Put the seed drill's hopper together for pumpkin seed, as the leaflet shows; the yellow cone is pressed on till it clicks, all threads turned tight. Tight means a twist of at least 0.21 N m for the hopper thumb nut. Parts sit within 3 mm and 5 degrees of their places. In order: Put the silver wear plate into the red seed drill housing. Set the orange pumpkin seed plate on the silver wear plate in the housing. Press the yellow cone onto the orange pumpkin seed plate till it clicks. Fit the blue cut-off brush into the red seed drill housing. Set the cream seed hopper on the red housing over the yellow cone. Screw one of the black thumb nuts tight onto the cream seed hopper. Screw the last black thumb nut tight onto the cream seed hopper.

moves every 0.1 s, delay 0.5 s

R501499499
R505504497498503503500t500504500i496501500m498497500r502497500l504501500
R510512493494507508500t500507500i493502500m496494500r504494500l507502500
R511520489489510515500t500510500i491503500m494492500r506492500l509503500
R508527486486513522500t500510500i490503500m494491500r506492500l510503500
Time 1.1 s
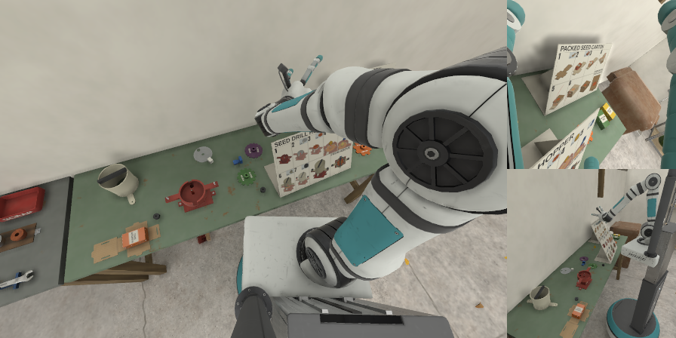C561 R549611389559521578575522437158t500410647i585472647m553573647r447573647l415472647e542528272

R500528486486513527500t500509500i490503500m494491500r506491500l510503500
R490525489488511530500t500506500i490504500m494491500r506491500l510504500
R477519494490508532500t500505500i490504500m493491500r506491500l510504500
R465513500493506533500t500505500i490503500m494492500r506492500l510503500
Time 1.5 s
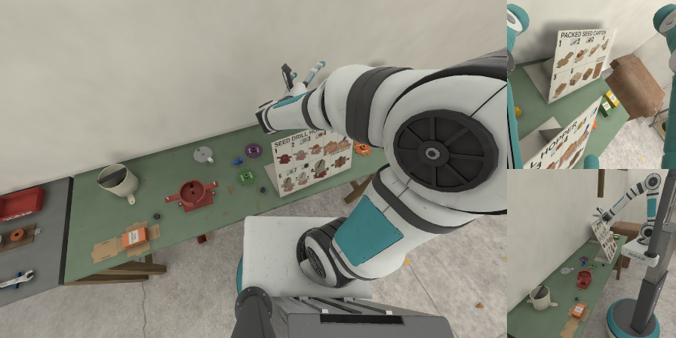C561 R552615386562531572568524431153t500415647i580474647m550568647r450568647l420474647e542528272

R454506507497503532500t500506500i496501500m497497500r503497500l504501500
R445501512500500531500t500508500i496501500m498497500r503497500l504501500
R439497513502497529500t500501500i494502500m496495500r504495500l506502500
R438495513503496525500t500515499i472509496m483476496r517476496l528509496
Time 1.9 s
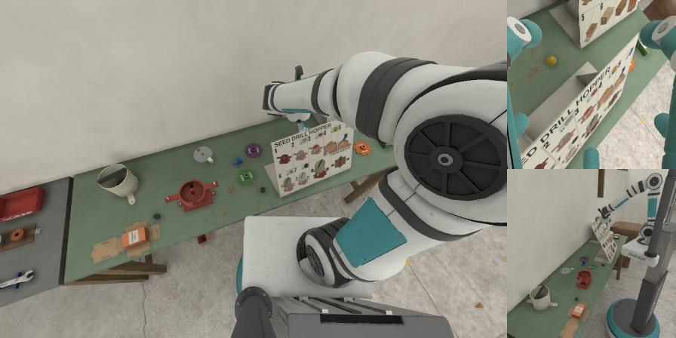C561 R549628381553567552543532415128t500426647i568478647m542558647r458558647l432478647e544527270

R438495511504495521500t500499500i500500499m500500499r500499500l500500499
R436496508504493518500t500501500i506498500m504505500l494498500
R436496504503493517500t500500499i511497501m507509501r494509501l489497501
R436495502504493516500t500500499i507498500m504506500r496506499l493498500
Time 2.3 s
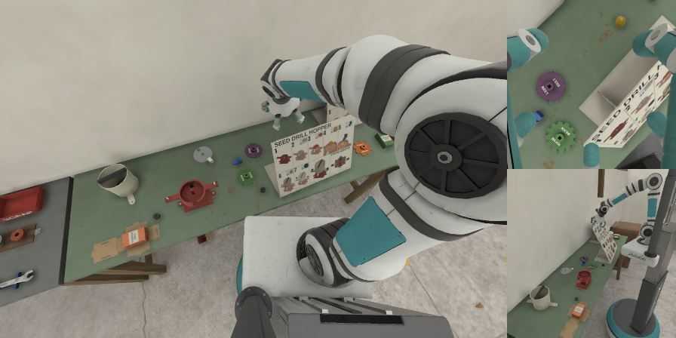C561 R526631385517586549522545413114t500434647i561480647m538552647r462552647l439480647e544527270

R445495500504494513500r498503500
R457496498503496510500t500498500
R474497498502498507500r499501500
hold
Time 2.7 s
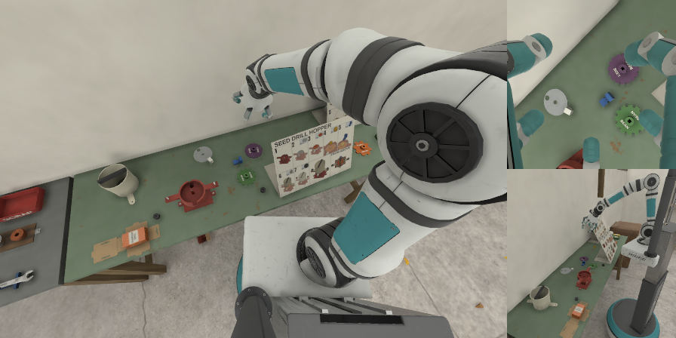C561 R497629390488584554514555418104t500436647i556482647m535548647r465547647l444482647e542528274

R500500498500499501500
R501500498
hold
R501501499
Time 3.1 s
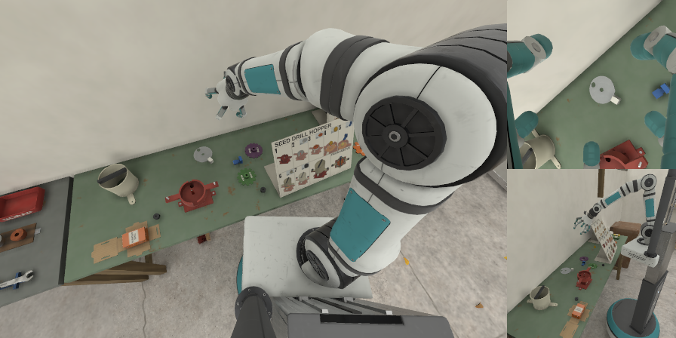C561 R475627391470577556510561421109t500437646i560481646m537551646r463551647l440481646e538529278

R501505499e500506500
R502511499e500513500
R502516499e500518500
R501521499e499520501
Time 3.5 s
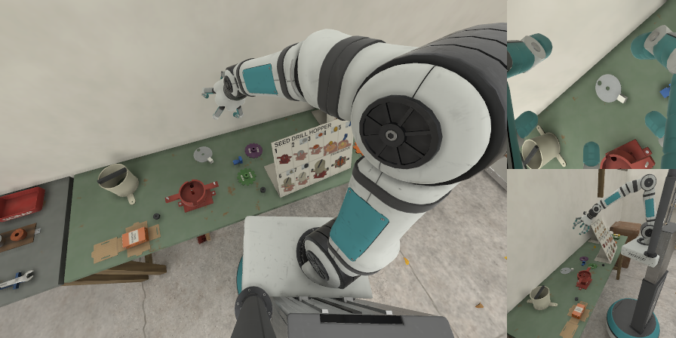C561 R474627391469576556509561422110t500437646i560481646m537551646r463551647l440481646e537529278

R501524499e499521502
R501523499e499521502
R502520499e500520501
R502518498e500520500
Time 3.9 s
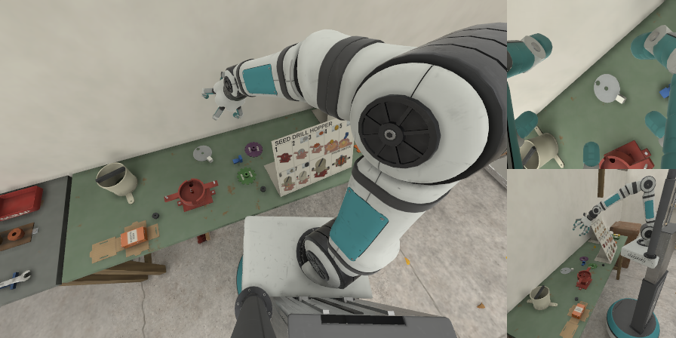C561 R474627391469577556510561422110t500437646i560481646m537551646r463551647l440481646e537528278

R501518498e500520500
R501519499e500520500
R501518499e500520500
R501518499e500520500
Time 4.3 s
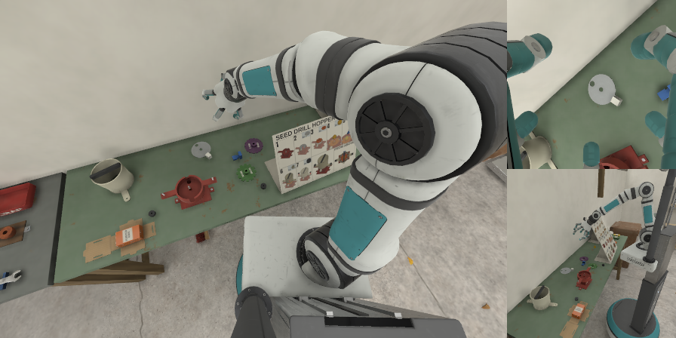C561 R474629391469576556510561422110t500437646i560481646m537551646r463551647l440481646e537528279

R501519499e500520500
R502519499e500521500
R502519499e500521500
R501519499e500521500
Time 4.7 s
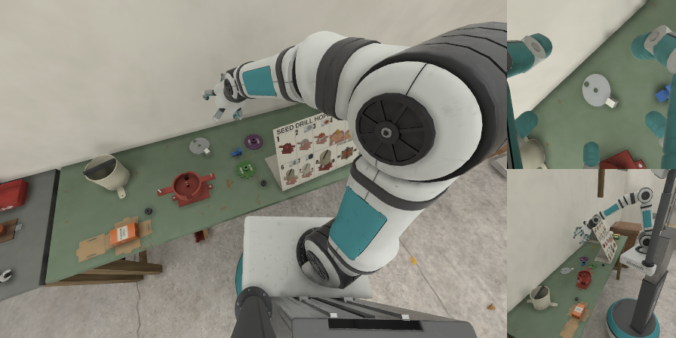C561 R474629391469576556509561422110t500437646i560481646m537551646r463551647l440481646e537528279

R501519499e500521500
R501519499e500521500
R501517499e500521500
R501513499e501520498
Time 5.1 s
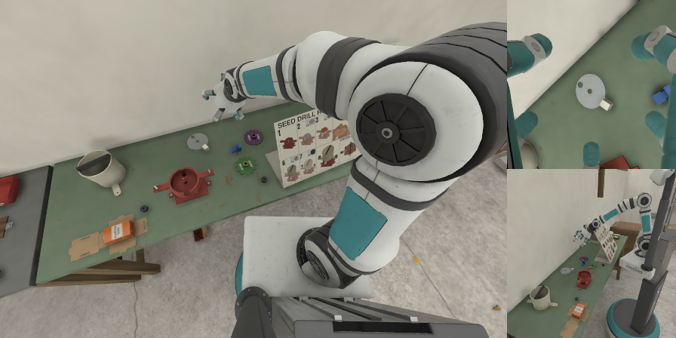C561 R474628391469576556510561422110t500437646i560481646m537551646r463551647l440481646e537528279

R501507499e501512498
hold
hold
hold
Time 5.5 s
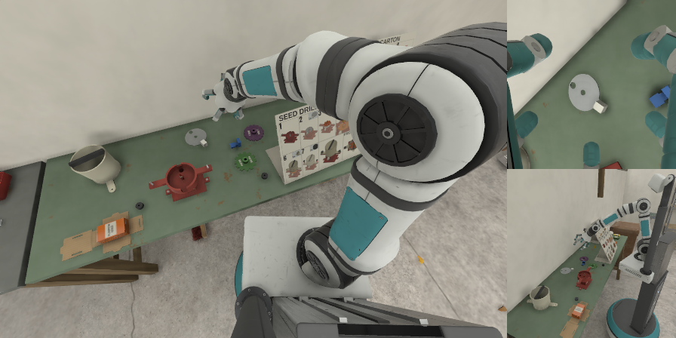C561 R474628391469577556509561422110t500437646i560481646m537551646r463551647l440481646e537528279

hold
hold
R489505497496506506500t500504500i497501500m498497500r502497500l503501500
R476512494492512512500t500507500i493502500m496494500r504495500l507502500
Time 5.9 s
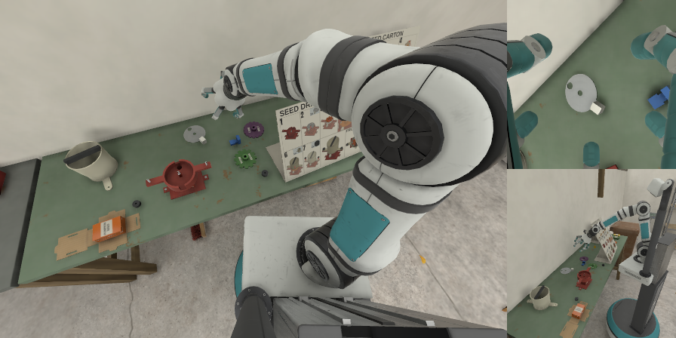C561 R473626391469576556509562422110t500437646i560481646m537551646r463551647l440481646e538529278

R465521491490516516500t500510500i490503500m494492500r506492500l510503500
R460528490487518517500t500511500i489503500m493491500r507491500l511504500
R462530491480518509500t500512500i489504500m493490500r507490500l511504500
R468528493474517500500t500511500i489504500m493490500r507490500l511504500
R476524496472514491500t500511500i489504500m493490500r507490500l511503500
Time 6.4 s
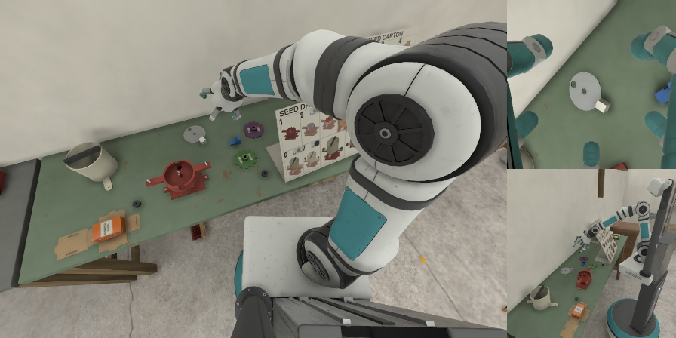C561 R470628390467577555501558419107t500439646i559481646m536550646r464550647l441481646e536529279

R482520498472510486500t500511500i489503500m493490500r507490500l511503500
R486521498475508484500t500503499i495501499m497496499r503496499l505501499
R488526497478508484500t500500501i500499500m500499500r501500500l500500501
R492529497485506489500t500501500i499500500m499499500r501499500l501500500
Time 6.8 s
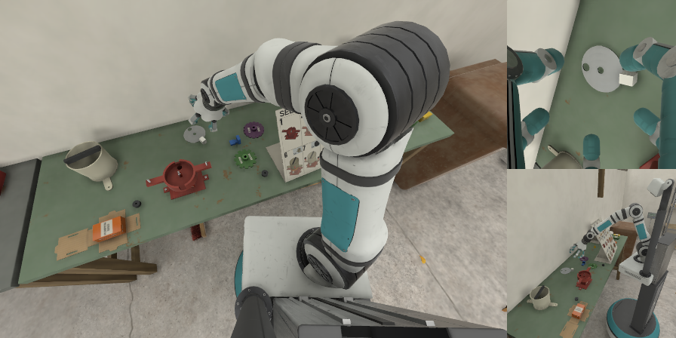C561 R454641387468584544470535411081t500452646i547485646m529540646r471540647l453485646e528533288

R497529498492502495500t500504501i497501501m498497501r502497501l504501501
R500518498t500505500l505502500
R501506499500500500500i496502500r502497500
Rt500515494i480507491m487483491r513482491l520507491
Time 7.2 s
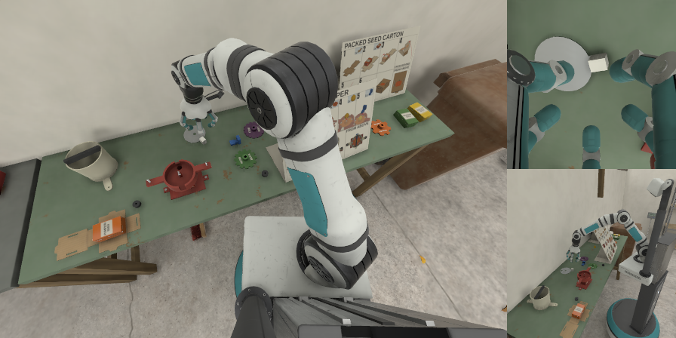C561 R446651385492599511459506409059t500462646i536488646m522530646r478530646l464488646e513546304

Rt500501500i498501500m499499500r501499500l501500500
Rt500498501
hold
R502498499m503504501r497504501
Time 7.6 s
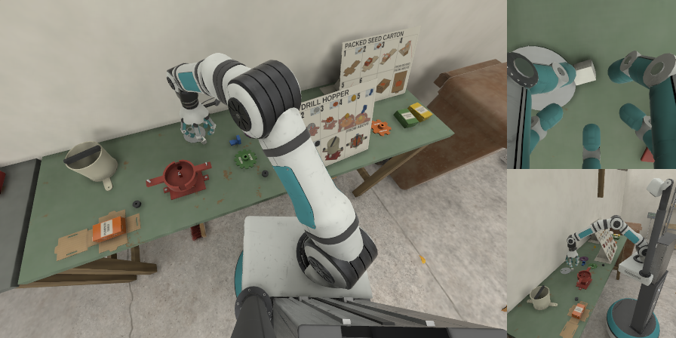C561 R445662384500600500456499410054t500465647i535488647m521528647r479529647l466489647e505557312

R502497498
hold
hold
hold
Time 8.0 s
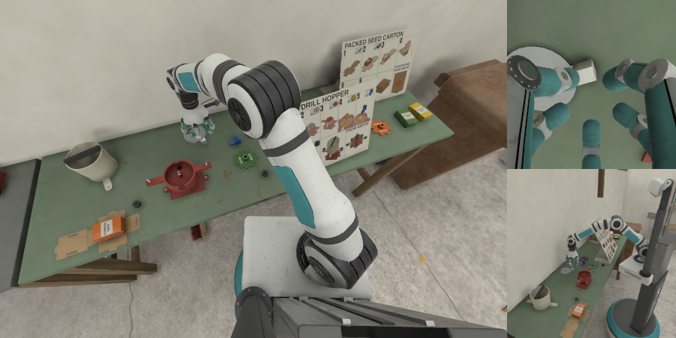C561 R445662384500600500456500410046t500468646i530490646m518525646r482525646l470490646e505557312

R501511499
R501523500
R500528500500501500500
R500525499
R501522498
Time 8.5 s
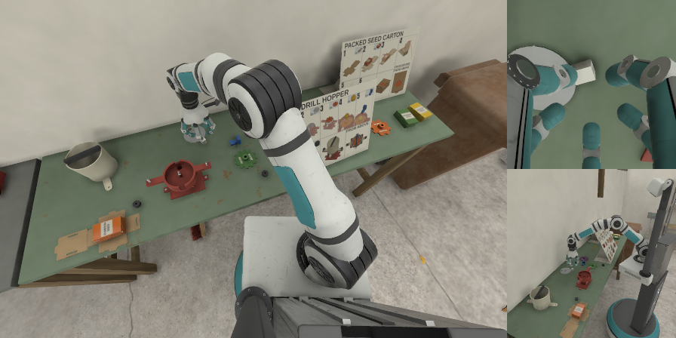C561 R445661384500600500456500410051t500467647i532490647m520527646r480527646l468489647e505557312

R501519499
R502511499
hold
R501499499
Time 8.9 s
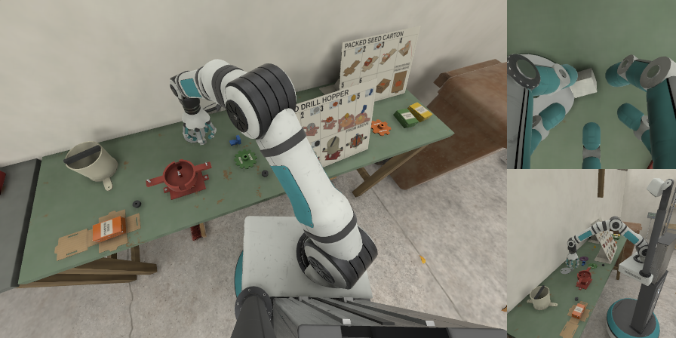C561 R445670384500600500455500411051t500467647i532490647m520527646r480527646l468489647e503560314

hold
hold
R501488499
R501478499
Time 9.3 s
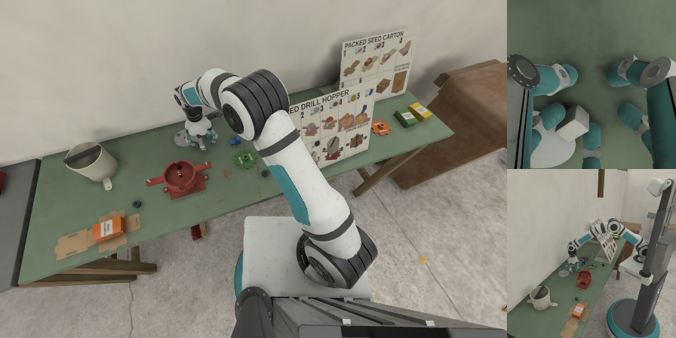C561 R445678384500600500455500411051t500467647i532490647m520527646r480528646l468489647e502564316

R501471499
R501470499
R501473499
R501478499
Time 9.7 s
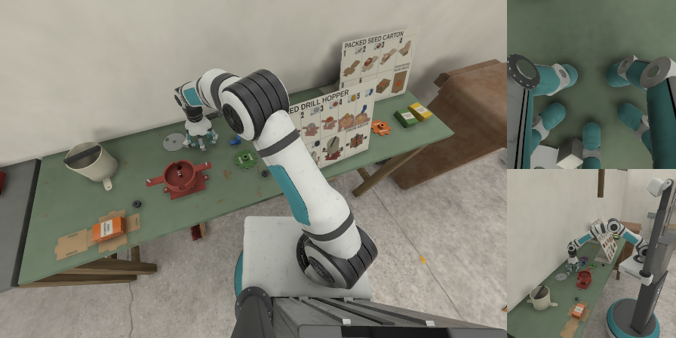C561 R445678384500600500455500411051t500467647i532490647m520527646r480528646l468489647e501564316

R501487500
hold
hold
hold
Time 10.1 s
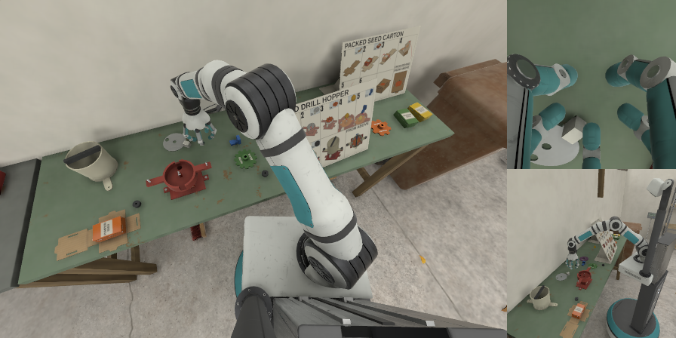C561 R445667384500600500455500411051t500467647i532490647m520527646r480528646l468489647e504559314

R492502496500493500500
R483506494500486500500
R477510493500482500500
R476511493500480500500
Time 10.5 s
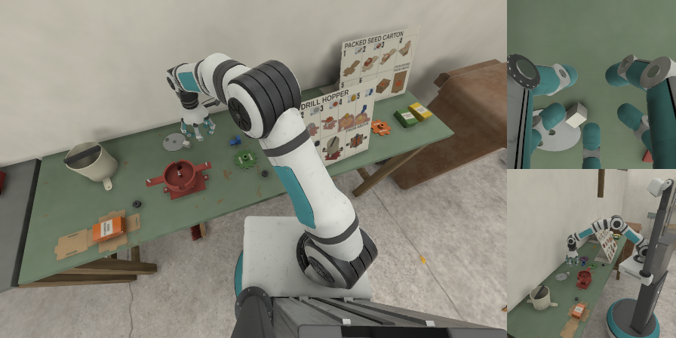C561 R445662384500600500455500411051t500467647i532490647m520527646r480528646l468489647e505557313

R476511492500480500500
R478512492500481500500
R484515494500487500500
R491518497500493501500
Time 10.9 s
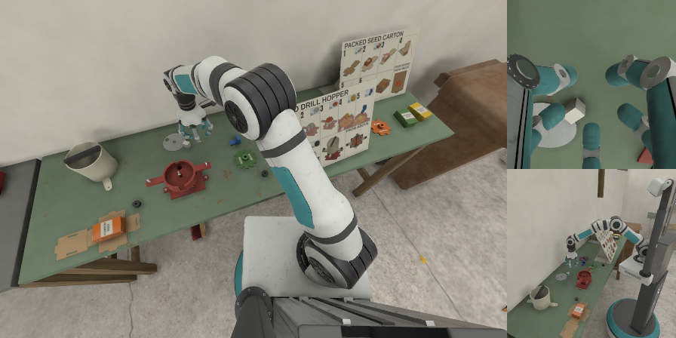C561 R441663383500600500464500407051t500467647i532490647m520527646r480528646l468489647e502559313

R497518499501497501500
R500517498
R501510498
hold
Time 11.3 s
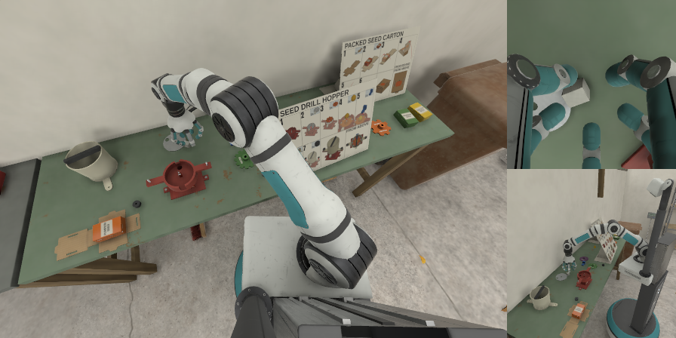C561 R430669381501600499493499400051t500467647i532490647m520527646r480528646l468489647e496566314

hold
hold
Rt500504500i496501500m498498500r502497500l504501500
Rt500505500i495502500m498496500r503496500l505502500
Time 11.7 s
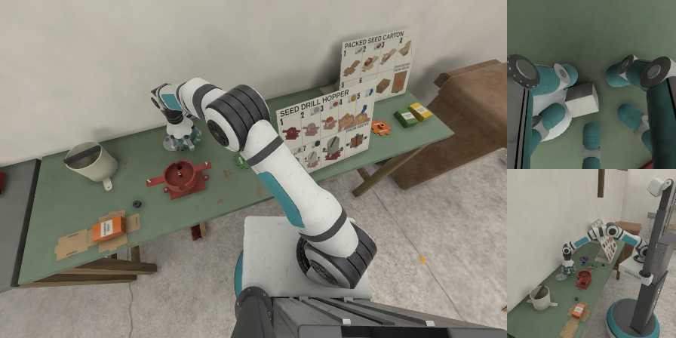C561 R428677380500600500500500400051t500467647i532490647m520527646r480528646l468489647e493570315

Rt500505500i495502500m498496500l505502500
Rt500505500i495502500m498496500r503496500l505502500
Rt500505500i495502500m497496500r503496500l505502500
Rt500505500i495502500r503496500l501500500
Rt500505500i494502500m497496500r503496500
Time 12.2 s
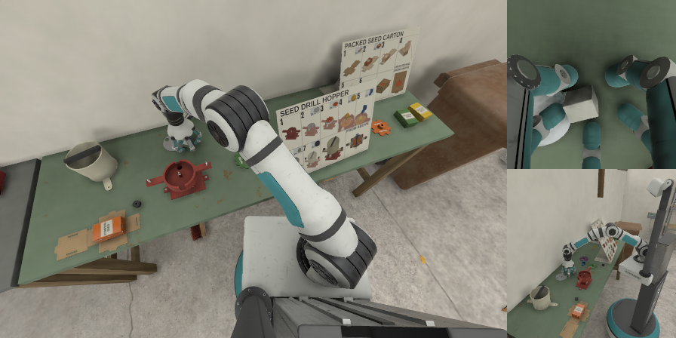C561 R428678380500600500500500400048t500468647i531490647m519527646r481526647l469490647e493571315

Rt500505500i494501500m497496500r503496500
Rt500505500i494501500m497496500r503496500
Rt500505500i494502500m497496500r503496500
Rt500505500i494502500m497496500r503496500
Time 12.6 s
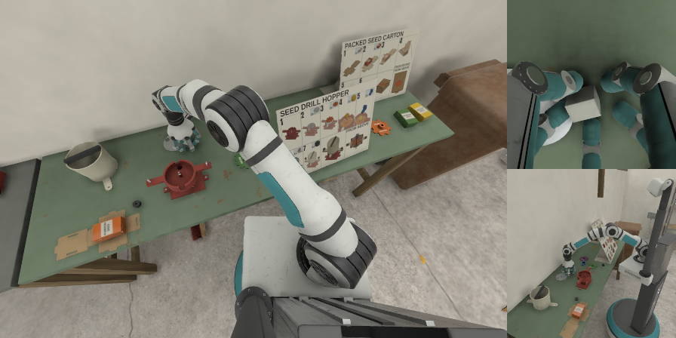C561 R428678380500600500500500400037t500475647i525492647m516522646r484522647l474492647e493571315

Rt500501500i494502500m497496500r503496500
Ri499500499m497496500r503495500
Rm497496500r500499500
Rm497496500r500500499
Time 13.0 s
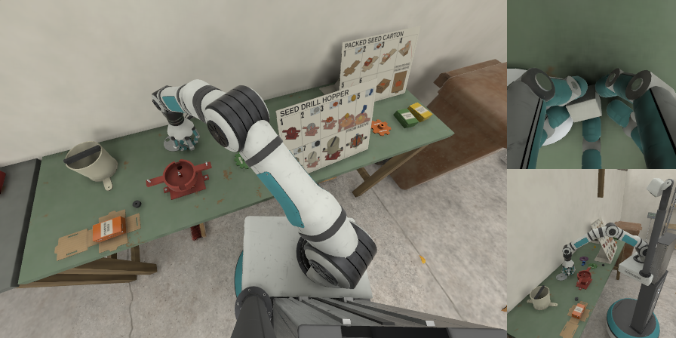C561 R428678380500600500500500400026t500481647i518494647m513518647r487517647l473491647e493571315

Rm496496500
Rt500506497i493502497m496495496r506492496l508503497
Rt500515492i481506489m489485488r513482488l520507490
Rt500522486i472509479m483478478r519474479l531510481
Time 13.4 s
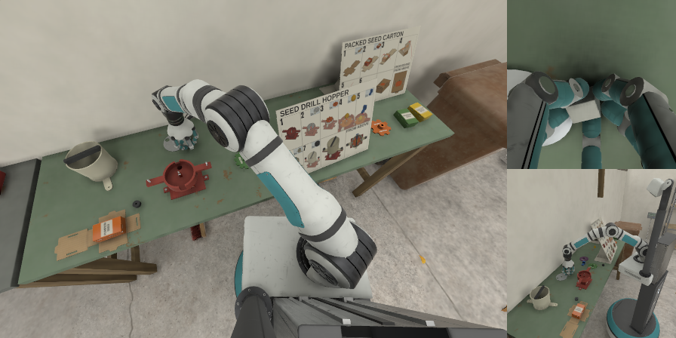C561 R428678380500600500500500400019t500482647i515495648m510513647r490514648l473491647e493571315

Rt500521487i475508481m484479480r517476480l529510482
Rt500516490i481505487m487485486r513480485l523507487
R501497499t500515491m487485487
R501496499
